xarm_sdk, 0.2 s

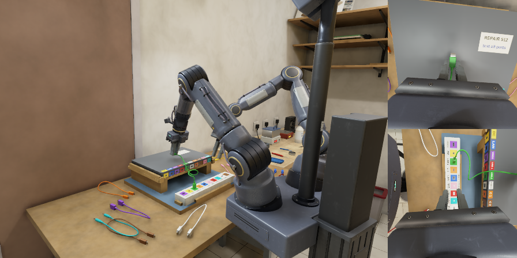R 378 86 187, 0 40 -92, 94 31 14, 21. L 590 197 158, 26 6 -96, 25 -97 0, 15. Base. Camera -485 773 543, 82 -53 -21, -54 -84 2
right.set_servo_cartesian([378.2, 85.9, 187.3, 171.3, -21.9, 111.5])
right.set_gripper_position(160)
left.set_servo_cartesian([589.5, 197.0, 158.4, 179.9, -15.3, 14.4])
left.set_gripper_position(114)
base.move(0.0, 0.0, 0.0)

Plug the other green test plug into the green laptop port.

right.set_servo_cartesian([380.2, 19.3, 204.3, 167.7, -10.4, 115.0])
right.set_gripper_position(291)
left.set_servo_cartesian([554.1, 187.5, 159.6, 179.8, -17.3, 14.5])
left.set_gripper_position(0)
base.move(0.1, 0.1, 0.0)
